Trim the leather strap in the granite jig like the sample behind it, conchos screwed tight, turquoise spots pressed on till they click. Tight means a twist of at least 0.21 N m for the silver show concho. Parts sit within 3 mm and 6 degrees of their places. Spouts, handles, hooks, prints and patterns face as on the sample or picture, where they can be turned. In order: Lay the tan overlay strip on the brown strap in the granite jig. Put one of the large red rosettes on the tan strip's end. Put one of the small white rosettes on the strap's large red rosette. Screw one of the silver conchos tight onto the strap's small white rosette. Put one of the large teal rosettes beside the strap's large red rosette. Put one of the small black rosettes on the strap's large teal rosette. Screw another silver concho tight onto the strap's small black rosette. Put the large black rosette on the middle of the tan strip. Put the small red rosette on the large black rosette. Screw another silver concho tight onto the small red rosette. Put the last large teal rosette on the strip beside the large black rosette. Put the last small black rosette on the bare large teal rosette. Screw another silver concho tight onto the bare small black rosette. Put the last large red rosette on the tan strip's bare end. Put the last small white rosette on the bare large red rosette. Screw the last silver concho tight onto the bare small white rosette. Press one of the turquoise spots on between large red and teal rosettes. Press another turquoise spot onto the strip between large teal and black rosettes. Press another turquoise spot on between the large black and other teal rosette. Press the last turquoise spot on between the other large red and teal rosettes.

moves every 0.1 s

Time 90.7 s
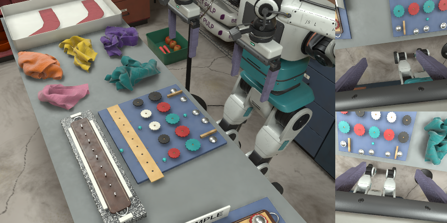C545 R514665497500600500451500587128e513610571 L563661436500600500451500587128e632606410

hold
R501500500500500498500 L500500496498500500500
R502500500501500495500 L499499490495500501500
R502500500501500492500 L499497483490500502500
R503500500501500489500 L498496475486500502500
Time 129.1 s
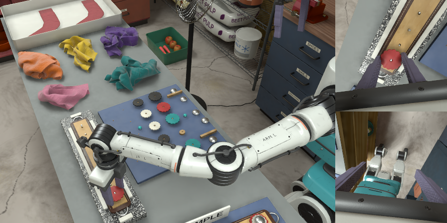C545 R618665519506595469584512554128e686618531 L460723378500600500539500592053e533657361

L500501500500500500512
hold
hold
hold
hold
hold
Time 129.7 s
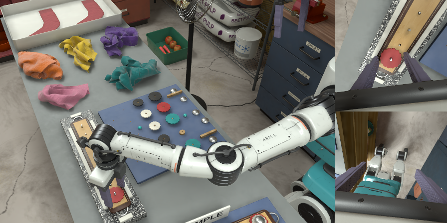C545 R618665519506595469584512554128e686618531 L460723378500600500539500592065e533657361

L500494500
L500487502500501500500
L503477508500503500500
L506471516500505500488
L511473529500506500500
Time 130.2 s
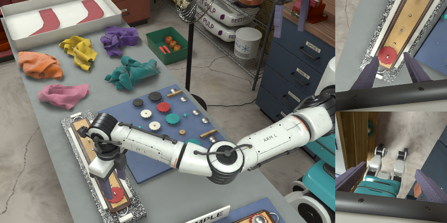C545 R618665519506595469584512554128e686618531 L461714382500600500543500590065e533656361

L516482542500507500500
L518491548500507500500
L519497549500507499500
L518499550500507499500e494509516
L518500550501507500500e493509518
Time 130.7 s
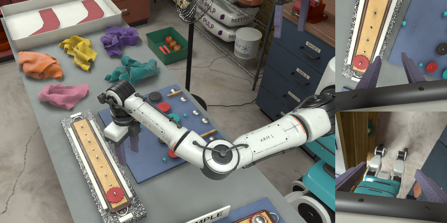C545 R618665519506595469584512554128e686618531 L471708407500600499554501584053e531659366

L519500550501508500500
L519501549501508499500
L518501550500507499500
L518503550500507500500e494509530
L519506549501507500500e495505527
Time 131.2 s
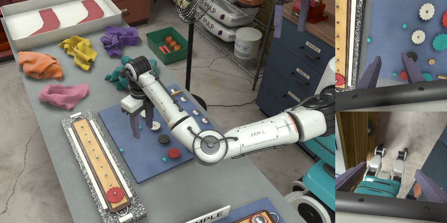C545 R618665519506595469584512554128e686618531 L481709434500600499566501575053e527665381

L518510547501507500500e497508528
L515518541500507500500e499510526
L512524532500506500500
L507523520501504500500
L504520510
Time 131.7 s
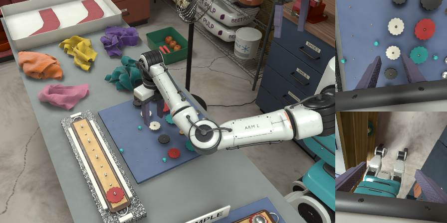C545 R618665519506595469584512554128e686618531 L488718454500600500574500567053e527670392

L502514503
L500508500
L499504500
hold
L500500500500501500500
